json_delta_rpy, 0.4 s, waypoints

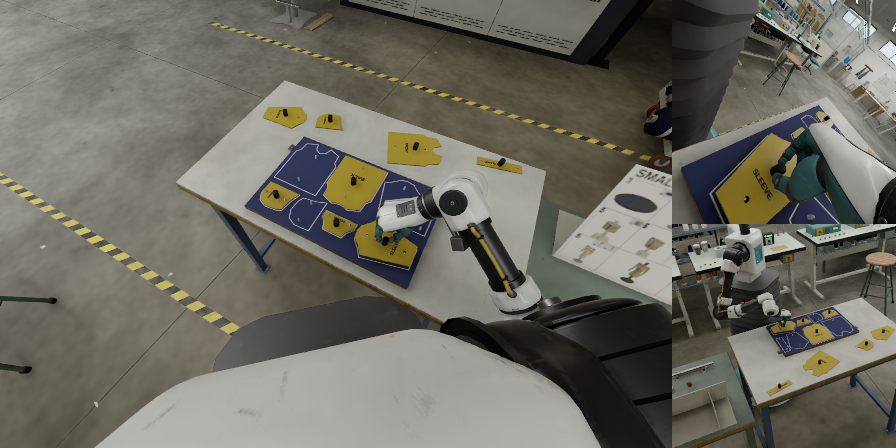R 318 -196 902, 2 8 -100, 22 97 9, 4, tips 15 32 124, 16 59 126, 7 45 63, -10 43 56, -22 42 51. Base. Camera 60 -18 1489, 48 -10 -87, -20 -98 0

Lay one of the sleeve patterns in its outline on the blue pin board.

{"arm": {"position": {"x": 0.0, "y": 0.0, "z": -10.0}, "rotation": {"roll": -0.1, "pitch": 0.0, "yaw": 0.0}, "grip": 0.00, "thumb": {"thumb_x": 0.5, "thumb_y": 7.6, "thumb_z": -2.1}, "index": {"index_x": 1.3, "index_y": -8.3, "index_z": -3.2}, "middle": {"middle_x": -0.1, "middle_y": 0.2, "middle_z": 0.5}, "ring": {"ring_x": -0.1, "ring_y": 0.2, "ring_z": -0.4}, "little": {"little_x": 0.6, "little_y": -0.8, "little_z": 0.8}}, "base": {"forward": -0.1, "left": 0.1, "turn_left": 0.0}}
